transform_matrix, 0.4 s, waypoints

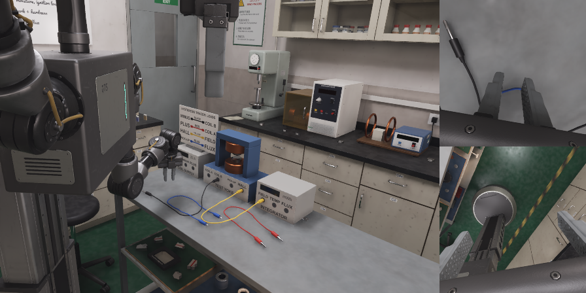R 378 -326 657, 0 0 -100, 0 -100 0, 110. L 161 595 84, -5 16 -99, 93 37 1, 24. Base. Camera 387 -745 709, 0 95 -32, 100 1 4
right matrix: 1.000 -0.001 0.002 0.378 -0.001 -1.000 0.001 -0.326 0.002 -0.001 -1.000 0.657; gripper: 0.110
left matrix: -0.364 0.930 -0.054 0.161 0.916 0.368 0.160 0.595 0.168 0.009 -0.986 0.084; gripper: 0.024
base: 0.000 0.000 0.000

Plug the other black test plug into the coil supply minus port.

right matrix: 1.000 -0.001 0.002 0.378 -0.001 -1.000 0.002 -0.326 0.002 -0.002 -1.000 0.657
left matrix: -0.776 0.616 -0.134 0.076 0.607 0.788 0.107 0.572 0.172 0.002 -0.985 0.065
